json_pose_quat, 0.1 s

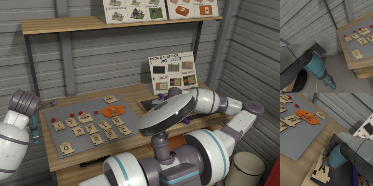R 638 -279 43, -1 0 -100, 100 9 -1, 13, tips 22 40 153, 30 74 155, 6 73 155. L 455 476 303, 0 1 -100, -97 -26 0, 119, tips 21 14 152, 30 -130 154, 6 -130 154. Base. Camera -449 439 1021, 75 -40 -53, -44 -90 6
{"right": {"position": [0.638, -0.279, 0.043], "rotation": [0.003, -0.675, -0.738, 0.001], "gripper": 0.013, "thumb": [0.022, 0.040, 0.153], "index": [0.030, 0.074, 0.155], "middle": [0.006, 0.073, 0.155]}, "left": {"position": [0.455, 0.476, 0.303], "rotation": [0.003, -0.793, 0.609, 0.003], "gripper": 0.119, "thumb": [0.021, 0.014, 0.152], "index": [0.030, -0.130, 0.154], "middle": [0.006, -0.130, 0.154]}, "base": [0.000, 0.000, 0.000]}

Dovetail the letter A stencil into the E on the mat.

{"right": {"gripper": 0.007, "thumb": [0.022, 0.043, 0.153], "index": [0.030, 0.069, 0.155], "middle": [0.006, 0.073, 0.154]}}
